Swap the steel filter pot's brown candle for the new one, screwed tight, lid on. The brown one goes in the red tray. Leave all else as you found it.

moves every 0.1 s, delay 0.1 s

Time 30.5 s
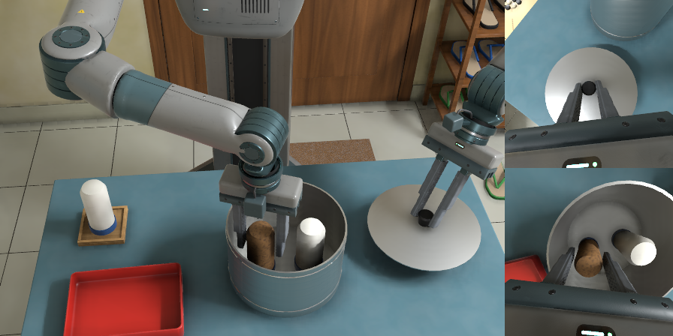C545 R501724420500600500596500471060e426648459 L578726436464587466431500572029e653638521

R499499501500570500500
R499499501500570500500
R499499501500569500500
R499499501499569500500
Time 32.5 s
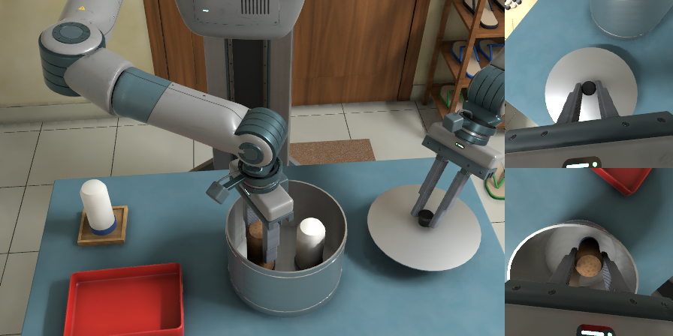C545 R501724420500600500450500587049e426646459 L578726436464587466431500572029e653638522

R499499501500431500490
R499499501500431500500
R499499501500431500500
R499499501500431500500
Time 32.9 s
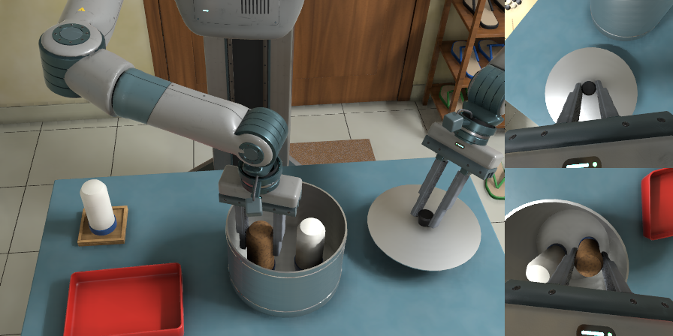C545 R501724420500600500401500517049e426647459 L578726436464587466431500572029e653638522

R500499501500430500500
R500499501500430500500
R500499501500431500500
R500499501500431500500
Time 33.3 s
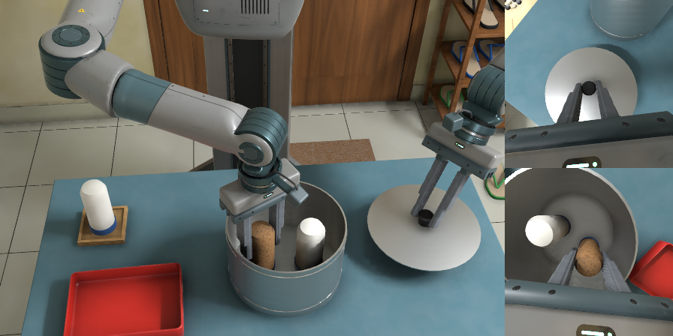C545 R501724420500600500422500438049e426647459 L578726436464587466431500572029e653638522

R500499501500431500500
R500499501500430500500
R500499502500430500500
R500500502500431500500
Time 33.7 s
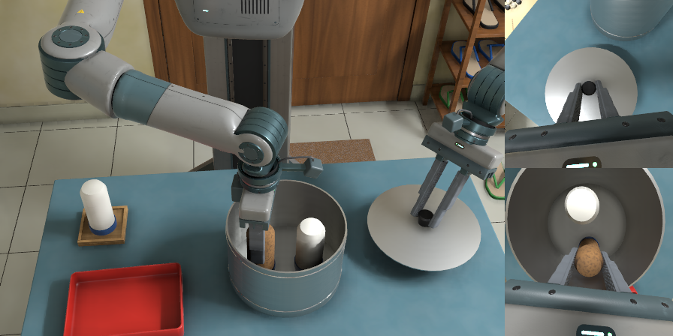C545 R501724420500600500494500400049e425648459 L578726436464587466431500572029e653638522

R500500502500431500500
R500500502500431500500
R500500502500430500500
R500500502500430500500
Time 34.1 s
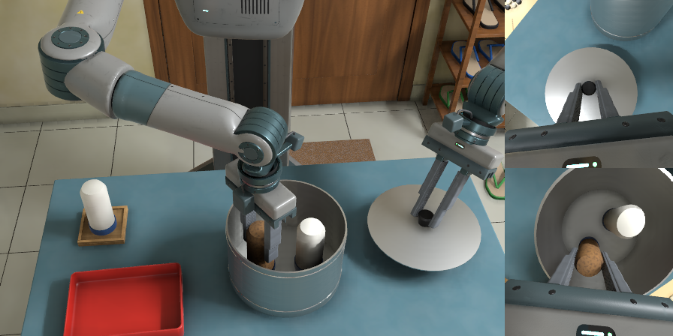C545 R501724420500600500570500428049e425648459 L578726436464587466431500572029e653638522

R500500502500431500500
R500499502500433500500
R500497502500446500500
R499495502500461500500
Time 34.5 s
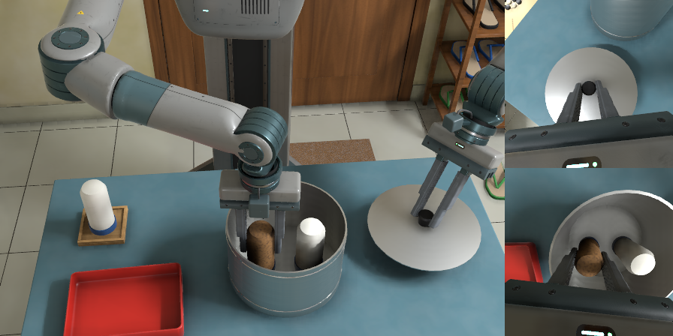C545 R501724420500600500600500503049e425648459 L578726436464587466431500572029e653638522

R499494502500479500500
hold
hold
hold
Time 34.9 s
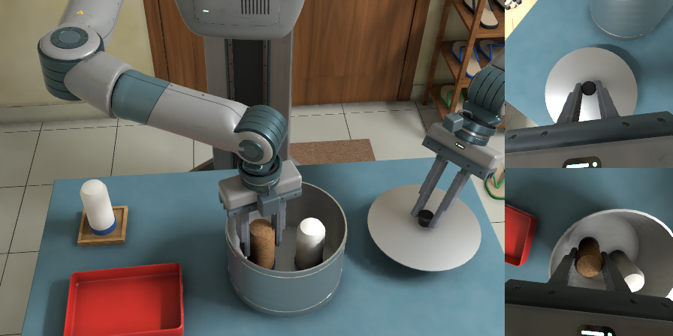C545 R501723420500600500593500537049e425648459 L578726436464587466431500572029e653638522

R499498501501500500500
hold
hold
R499493502
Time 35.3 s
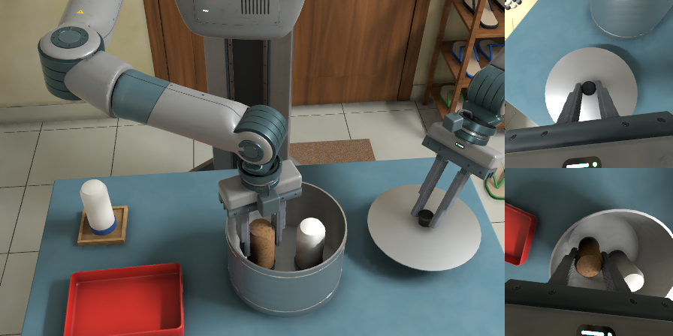C545 R501723420500600500593500538049e425648459 L578726436464587466431500572029e653638522

R499486502
R499474502
R499463501
R499450501
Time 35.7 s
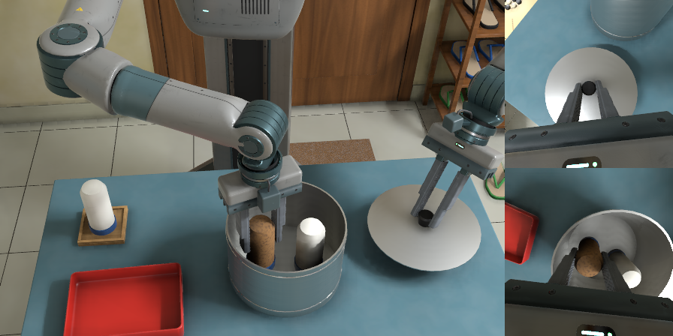C545 R501719420500600500593500538049e425646459 L578726436464587466431500572029e653638522

R499440501
R496435500
R490437498500502500500
R475449493500505500500
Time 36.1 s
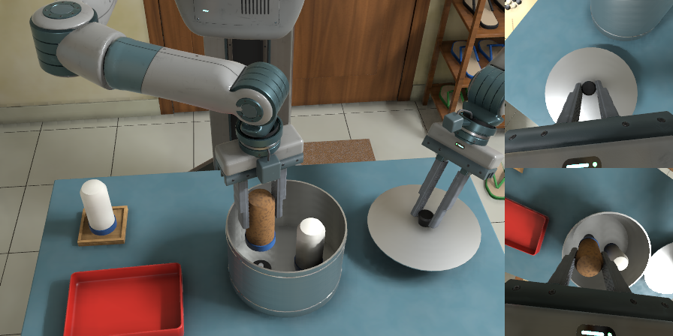C545 R501701420500600500593500538049e425635460 L578726436464587466431500572029e653638522

R459463487500509500500
R445480482500512500500e467487506
R439492479500513500500e464495506
R437499479500514500500
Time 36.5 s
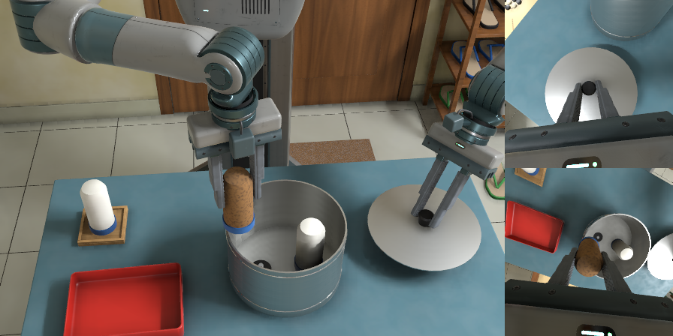C545 R489686416500600500596500529049e417627462 L578726436464587466431500572029e653638522

R438501479500514500500
R438502479500514501500
R438504479499513501500
R440511480499513501500
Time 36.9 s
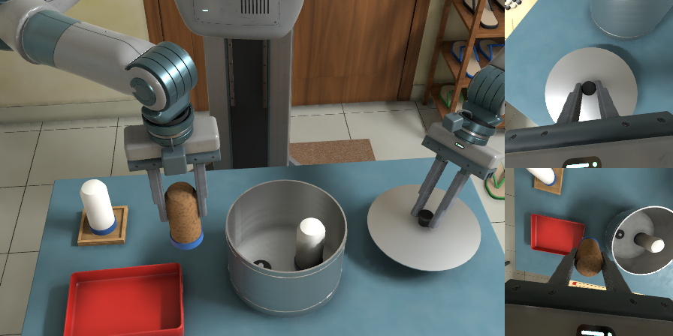C545 R468687408500600501599500513049e404628464 L578726436464587466431500572029e653638522

R443520481499512500500
R452534484500511500500
R462545488500508500500
R476549493500505500500
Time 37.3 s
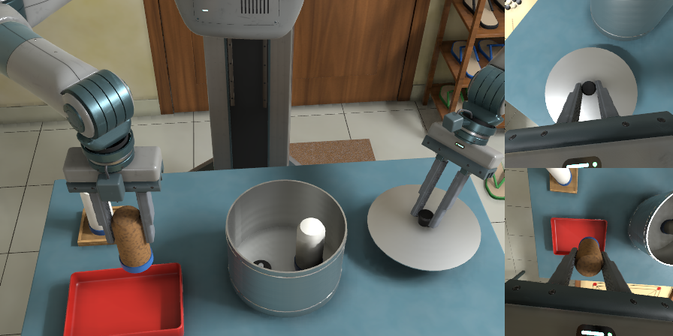C545 R448694400500600500600500498049e394632467 L578726436464587466431500572029e653638522

R486546497499503500500
R494535500
R498523501
R499511501500500500500
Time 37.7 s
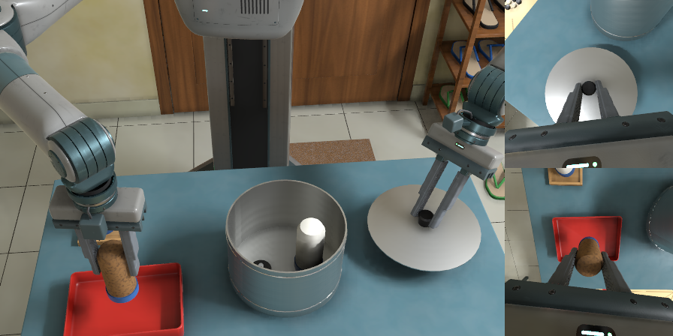C545 R442710398500600500600500493049e391641467 L578726436464587466431500572029e653638522

hold
hold
hold
R499502502
